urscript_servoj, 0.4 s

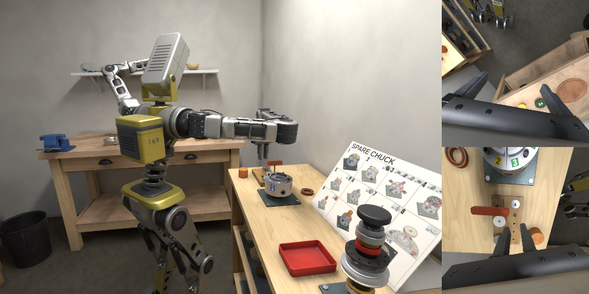R joints 81 63 -80 111 87 -94 -15, 411 -283 136, 0 0 -100, -88 47 0, 22. L joints -3 131 30 102 136 -101 29, 332 316 410, 0 0 -100, 0 100 0, 110. Torso joints 435. Base. Camera -552 -799 509, 74 60 -28, 62 -78 -3
servoj([1.4099, 1.1025, -1.3880, 1.9303, 1.5161, -1.6384, -0.2575]) # right
rq_move(205) # right
servoj([-0.0601, 2.2899, 0.5286, 1.7729, 2.3781, -1.7597, 0.5079]) # left
rq_move(0) # left
set_torso([0.435])
set_base([0.000, 0.000, 0.0000])

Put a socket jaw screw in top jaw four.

servoj([1.2710, 1.0762, -1.4421, 1.8887, 1.3927, -1.4838, -0.2432]) # right
set_base([0.000, 0.000, 0.0004])
